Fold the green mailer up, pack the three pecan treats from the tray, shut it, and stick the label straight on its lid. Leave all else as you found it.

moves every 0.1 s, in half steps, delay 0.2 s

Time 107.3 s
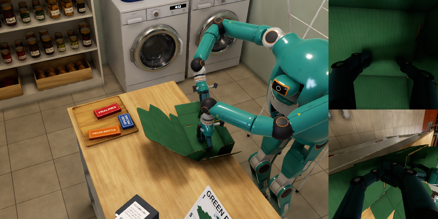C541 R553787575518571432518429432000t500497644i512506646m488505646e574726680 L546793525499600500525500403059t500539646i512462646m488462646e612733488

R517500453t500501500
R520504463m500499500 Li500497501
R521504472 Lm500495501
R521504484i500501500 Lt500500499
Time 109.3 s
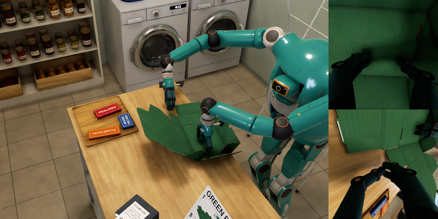C541 R505789583506569428531430435000t500497644i512506646m488506646e565736662 L546793525499600500525501403061t500539645i512462646m488460646e612733488

R517504461e498496501
R536502479 Lm500499501
R550502494501500495500
R559508498503498489500 Lt500500501m500499501
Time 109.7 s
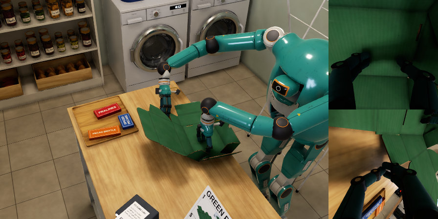C541 R502791573501569427534431436000t500497644i512505646m488506646e563738656 L546793525499600500525500403061t500539645i512462646m488460646e612733488

R570508497506498483500
R570496497507500480500 Lt500498500i500495501
R566482490505500481500 Lt500498500
R562486476503500482500e501480509
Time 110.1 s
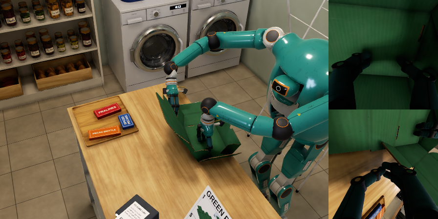C541 R514791573507570429529430434000t500497644i512505646m488506646e566736663 L546793525499600500525500403061t500541646i512463646m488462646e612733488

R550486459504498486500 Lt500498500i500495501
R539488443502498492500
R525494439 Lt500497500
R514498444 Lm500499501
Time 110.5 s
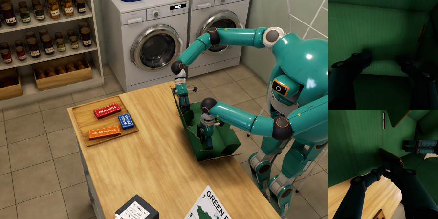C541 R527787569515571431520430432000t500497644i512505646m488506646e566732665 L546793525499600500525500403061t500540646i512463646m488461647e612733488

R504502451 Li500495501
R496504456499500503500
R489506465499500505500 Lt500496500
R485506474499500505500 Li500494501
